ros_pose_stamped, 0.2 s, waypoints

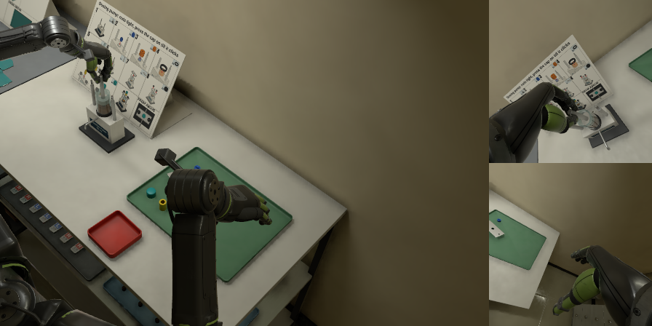R 418 -324 1227, 0 0 -100, 100 0 0, 96, tips 15 -12 123, 21 106 124, 4 106 125, -13 107 122, -28 104 102. L 549 404 1030, 0 0 -100, -99 -16 0, 3, tips 15 -37 124, 24 -57 125, 6 -55 125, -10 -40 60, -21 -39 54. Base. Camera 9 -709 2017, 50 46 -74, 75 -65 11
right_pose: {position: {x: 0.4185, y: -0.3239, z: 1.2272}, orientation: {x: -0.707, y: -0.707, z: 0.001, w: 0.001}}
right_gripper: {position: 0.0960}
right_thumb: {thumb_x: 0.0150, thumb_y: -0.0120, thumb_z: 0.1231}
right_index: {index_x: 0.0211, index_y: 0.1056, index_z: 0.1242}
right_middle: {middle_x: 0.0040, middle_y: 0.1063, middle_z: 0.1253}
right_ring: {ring_x: -0.0125, ring_y: 0.1067, ring_z: 0.1216}
right_little: {little_x: -0.0281, little_y: 0.1044, little_z: 0.1022}
left_pose: {position: {x: 0.5486, y: 0.4044, z: 1.0299}, orientation: {x: -0.760, y: 0.650, z: -0.001, w: 0.000}}
left_gripper: {position: 0.0034}
left_thumb: {thumb_x: 0.0153, thumb_y: -0.0373, thumb_z: 0.1242}
left_index: {index_x: 0.0239, index_y: -0.0566, index_z: 0.1254}
left_middle: {middle_x: 0.0058, middle_y: -0.0548, middle_z: 0.1253}
left_ring: {ring_x: -0.0098, ring_y: -0.0403, ring_z: 0.0597}
left_little: {little_x: -0.0210, little_y: -0.0394, little_z: 0.0539}
base: {forward: 0.0000, left: 0.0000, turn_left: 0.000}

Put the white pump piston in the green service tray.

right_pose: {position: {x: 0.4184, y: -0.3241, z: 1.2272}, orientation: {x: -0.707, y: -0.707, z: 0.001, w: 0.001}}
left_pose: {position: {x: 0.5483, y: 0.4048, z: 1.0567}, orientation: {x: -0.760, y: 0.650, z: 0.000, w: 0.000}}
left_gripper: {position: 0.0004}
left_thumb: {thumb_x: 0.0154, thumb_y: -0.0463, thumb_z: 0.1213}
left_index: {index_x: 0.0229, index_y: -0.0496, index_z: 0.1234}
left_middle: {middle_x: 0.0058, middle_y: -0.0498, middle_z: 0.1233}
left_ring: {ring_x: -0.0099, ring_y: -0.0413, ring_z: 0.0576}
left_little: {little_x: -0.0210, little_y: -0.0404, little_z: 0.0519}
base: {forward: 0.0002, left: 0.0000, turn_left: 0.000}
